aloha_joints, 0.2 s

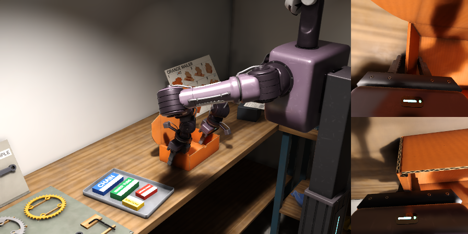R joints 72 19 -105 84 -50 -36 140, 531 -24 869, 43 6 -90, -13 99 0, 9. L joints 75 47 -108 100 -51 -31 145, 494 208 873, 33 4 -94, 14 -99 0, 44. Torso joints 833. Base. Camera -602 1311 1770, 64 -65 -41, -71 -70 1
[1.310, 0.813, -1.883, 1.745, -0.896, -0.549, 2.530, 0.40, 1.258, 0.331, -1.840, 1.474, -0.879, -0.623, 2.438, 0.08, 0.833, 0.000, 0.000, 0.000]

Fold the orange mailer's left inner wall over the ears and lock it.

[1.313, 0.815, -1.884, 1.738, -0.903, -0.548, 2.527, 0.04, 1.240, 0.332, -1.871, 1.472, -0.819, -0.655, 2.419, 0.00, 0.832, 0.000, 0.000, 0.000]
